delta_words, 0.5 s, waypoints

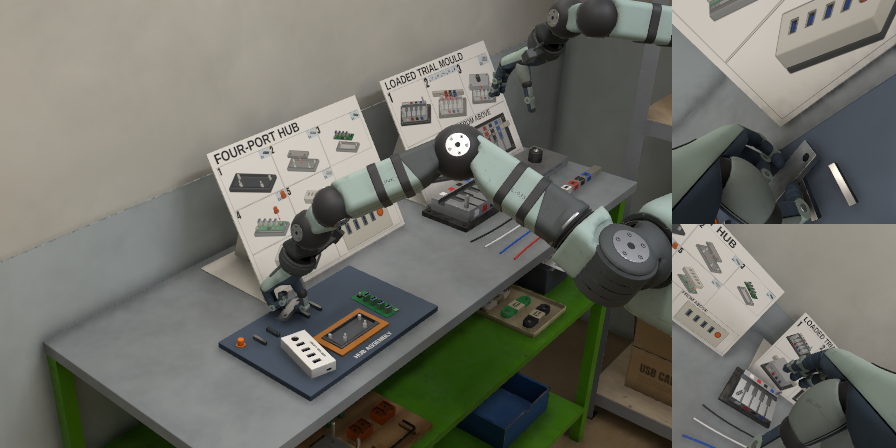R 336 596 1590, 0 100 0, -57 0 82, 81, tips 13 -10 103, 18 89 104, 3 90 105, -11 90 102. L -78 924 1359, 23 97 -9, 88 -24 -40, 10, tips 14 -23 90, 15 -55 91, 5 -37 55, -9 -34 49. Camera 938, 0 48 88, 100 -1 0

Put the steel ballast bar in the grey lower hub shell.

R left 1 tipaway 0 L right 25 up 32 near 15 tipaway 2 cw 4 tipleft 4 close 10t500494498i501508497m500500498r500499499
